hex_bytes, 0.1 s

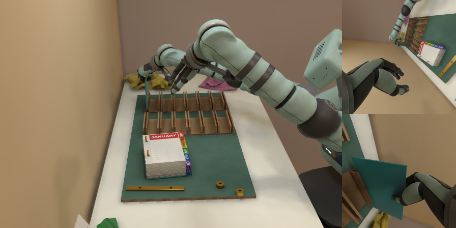R -127 650 1686, -1 74 67, -100 0 -1, 0, tips 13 33 104, 20 44 104, 6 44 105. L -5 403 985, -58 82 1, 6 5 -100, 25, tips 13 -20 105, 20 -58 106, 5 -58 105. Base. Camera 800, -1 44 90, 100 3 0

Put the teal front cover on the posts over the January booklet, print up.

7D17EE72B7D77F77D5FFB800800800800800800800800800800800800800800800AE2800800800800800800800800800800800800
